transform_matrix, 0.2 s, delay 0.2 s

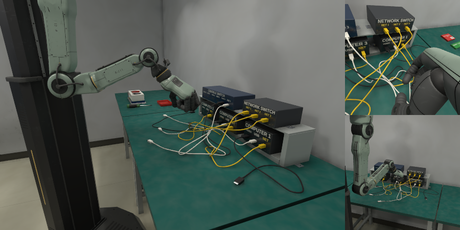R 428 223 979, -6 34 -94, 100 -5 -8, 11, tips 22 35 129, 23 78 131, 8 52 89, -13 48 80. Base. Camera 741 -521 1211, -43 85 -30, 90 44 -2
matrix: 0.079 0.995 -0.061 0.428 0.939 -0.054 0.341 0.223 0.336 -0.084 -0.938 0.979; gripper: 0.011; thumb: 0.022 0.035 0.129; index: 0.023 0.078 0.131; middle: 0.008 0.052 0.089; ring: -0.013 0.048 0.080
base: 0.000 0.000 0.000

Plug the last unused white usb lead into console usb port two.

matrix: 0.080 0.995 -0.063 0.430 0.939 -0.054 0.341 0.223 0.336 -0.086 -0.938 0.978; ring: -0.013 0.049 0.080
base: -0.048 0.000 0.000
